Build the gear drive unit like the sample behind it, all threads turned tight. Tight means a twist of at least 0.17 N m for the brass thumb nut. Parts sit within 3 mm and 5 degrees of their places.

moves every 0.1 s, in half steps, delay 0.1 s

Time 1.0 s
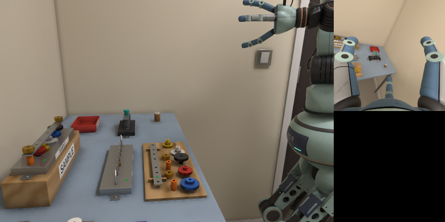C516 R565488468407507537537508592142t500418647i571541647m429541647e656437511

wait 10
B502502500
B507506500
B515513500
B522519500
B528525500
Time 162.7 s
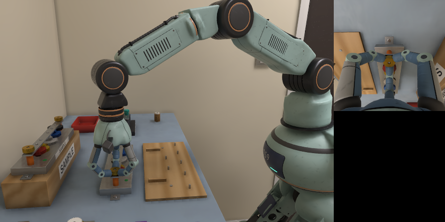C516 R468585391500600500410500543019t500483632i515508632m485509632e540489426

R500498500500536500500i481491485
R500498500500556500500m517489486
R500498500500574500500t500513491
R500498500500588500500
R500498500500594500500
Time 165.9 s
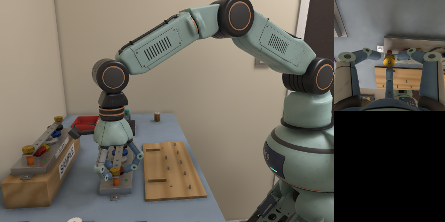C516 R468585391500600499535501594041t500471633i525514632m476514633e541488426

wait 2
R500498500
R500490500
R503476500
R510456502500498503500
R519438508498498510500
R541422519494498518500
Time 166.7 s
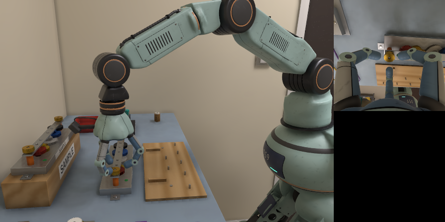C516 R469578392498600499534502594041t500471633i525514632m476514633e545480428

R564418528489498524500
R579422534487496528500
R580430536488496530500
R572440532490496529500
R560452526490496526500
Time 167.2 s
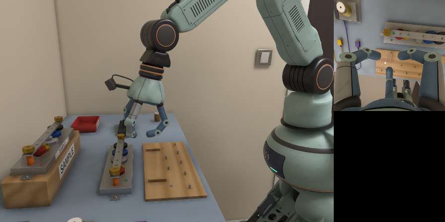C516 R488555400470595487527522594041t500471633i525514632m476514633e572450441

R539466517492498519500
R520476509496500511500
R507488502
hold
hold
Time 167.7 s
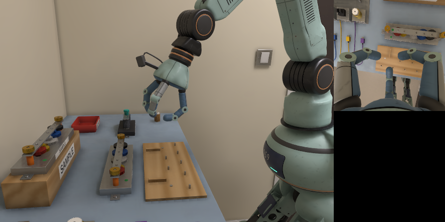C516 R493550402461590483524528593041t500471633i525514632m476514633e582444446

hold
hold
hold
R498502501
hold
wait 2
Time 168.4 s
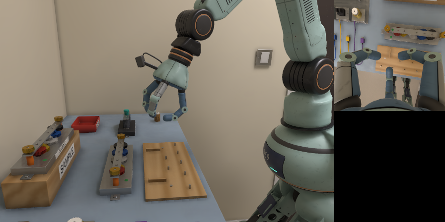C516 R493550402461591483524528593041t500471633i525514632m476514633e582444445

hold
hold
hold
hold
hold
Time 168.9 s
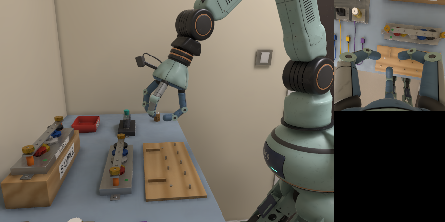C516 R493550403461591483524528593041t500471633i525514632m476514633e582444445

hold
hold
hold
hold
hold
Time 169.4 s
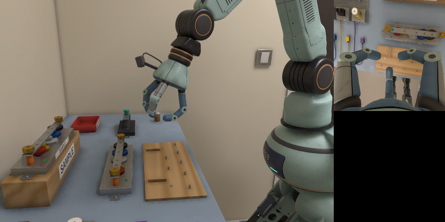C516 R493550403461591483524528593041t500471633i525514632m476514633e582444445

done
